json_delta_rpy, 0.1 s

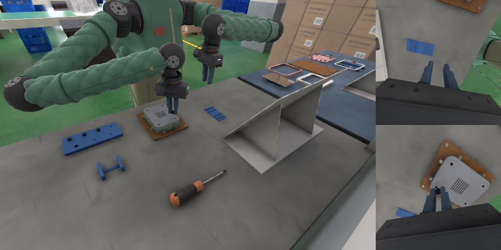R 603 -328 79, 0 -1 -100, -82 -57 1, 12. L 589 -115 141, 0 0 -100, -99 17 0, 26. Camera 1042 -678 473, -54 54 -64, 69 72 3

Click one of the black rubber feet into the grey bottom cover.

{"right": {"position": {"x": 0.3, "y": 0.9, "z": -3.9}, "grip": 0.00}, "left": {"position": {"x": -0.6, "y": -0.2, "z": 0.3}}}
